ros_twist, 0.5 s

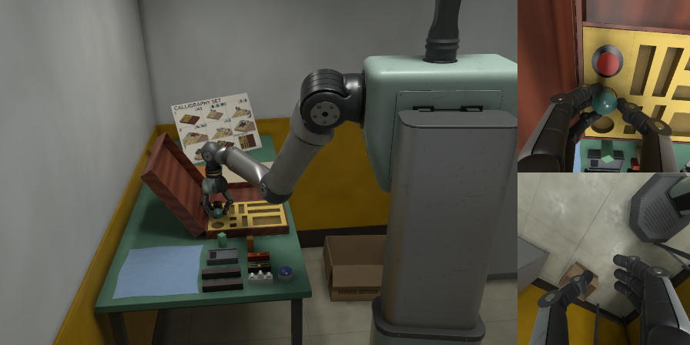R 470 -246 134, 0 0 -100, -77 64 0, 30, tips 0 -25 145, 23 23 147, 0 23 146, -23 23 146. L 451 609 56, 0 0 -100, 17 -98 0, 34, tips 0 27 145, 23 -10 147, 0 -24 147, -23 -8 146. Base. Camera -906 260 858, 90 12 -42, 12 -99 -4

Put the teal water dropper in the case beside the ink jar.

right_twist: {linear: {x: 0.000, y: 0.000, z: 0.000}, angular: {x: 0.00, y: 0.00, z: 0.00}}
right_gripper: {position: 0.030}
right_thumb: {thumb_x: 0.000, thumb_y: 0.000, thumb_z: 0.000}
right_index: {index_x: 0.000, index_y: 0.000, index_z: 0.000}
right_middle: {middle_x: 0.000, middle_y: 0.000, middle_z: 0.000}
right_ring: {ring_x: 0.000, ring_y: 0.000, ring_z: 0.000}
left_twist: {linear: {x: 0.000, y: 0.000, z: 0.000}, angular: {x: 0.00, y: 0.00, z: 0.00}}
left_gripper: {position: 0.044}
left_thumb: {thumb_x: 0.000, thumb_y: 0.019, thumb_z: 0.002}
left_index: {index_x: 0.000, index_y: -0.018, index_z: 0.001}
left_middle: {middle_x: 0.000, middle_y: -0.018, middle_z: 0.002}
left_ring: {ring_x: 0.000, ring_y: -0.016, ring_z: 0.001}
cmd_vel: {linear: {x: 0.000, y: 0.000}, angular: {z: 0.000}}
